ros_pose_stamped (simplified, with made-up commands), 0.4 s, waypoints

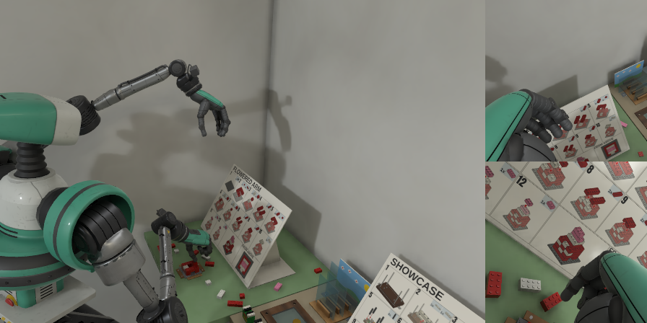R 469 -175 52, 14 -5 -99, 86 -49 15, 16, tips 15 24 126, 15 67 126, 6 44 74, -10 40 66, -22 39 59. L 510 -197 499, -27 -22 -94, -82 57 11, 45, tips 15 -17 124, 21 -77 125, 4 -77 125, -13 -77 122, -28 -80 109. Base. Camera -428 -862 878, 79 47 -38, 52 -85 3
right_pose: {position: {x: 0.4687, y: -0.1752, z: 0.0522}, orientation: {x: 0.863, y: 0.500, z: 0.047, w: 0.058}}
right_gripper: {position: 0.0160}
right_thumb: {thumb_x: 0.0150, thumb_y: 0.0245, thumb_z: 0.1256}
right_index: {index_x: 0.0152, index_y: 0.0673, index_z: 0.1256}
right_middle: {middle_x: 0.0065, middle_y: 0.0436, middle_z: 0.0741}
right_ring: {ring_x: -0.0098, ring_y: 0.0399, ring_z: 0.0658}
right_little: {little_x: -0.0215, little_y: 0.0395, little_z: 0.0592}
left_pose: {position: {x: 0.5098, y: -0.1971, z: 0.4994}, orientation: {x: 0.464, y: -0.867, z: 0.034, w: 0.176}}
left_gripper: {position: 0.0449}
left_thumb: {thumb_x: 0.0152, thumb_y: -0.0171, thumb_z: 0.1243}
left_index: {index_x: 0.0208, index_y: -0.0771, index_z: 0.1249}
left_middle: {middle_x: 0.0037, middle_y: -0.0768, middle_z: 0.1250}
left_ring: {ring_x: -0.0129, ring_y: -0.0774, ring_z: 0.1217}
left_little: {little_x: -0.0279, little_y: -0.0796, little_z: 0.1094}
base: {forward: 0.0000, left: 0.0000, turn_left: 0.000}

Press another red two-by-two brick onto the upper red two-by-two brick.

right_pose: {position: {x: 0.4693, y: -0.1764, z: 0.0424}, orientation: {x: 0.863, y: 0.500, z: 0.047, w: 0.059}}
right_gripper: {position: 0.0132}
right_thumb: {thumb_x: 0.0151, thumb_y: 0.0265, thumb_z: 0.1245}
right_index: {index_x: 0.0149, index_y: 0.0671, index_z: 0.1255}
right_middle: {middle_x: 0.0064, middle_y: 0.0437, middle_z: 0.0741}
right_ring: {ring_x: -0.0099, ring_y: 0.0401, ring_z: 0.0654}
right_little: {little_x: -0.0213, little_y: 0.0395, little_z: 0.0590}
left_pose: {position: {x: 0.5095, y: -0.1972, z: 0.4995}, orientation: {x: 0.464, y: -0.868, z: 0.034, w: 0.176}}
left_gripper: {position: 0.0451}
left_thumb: {thumb_x: 0.0151, thumb_y: -0.0172, thumb_z: 0.1243}
left_index: {index_x: 0.0208, index_y: -0.0776, index_z: 0.1248}
left_middle: {middle_x: 0.0037, middle_y: -0.0767, middle_z: 0.1249}
left_little: {little_x: -0.0280, little_y: -0.0793, little_z: 0.1093}
base: {forward: -0.0004, left: 0.0001, turn_left: 0.000}
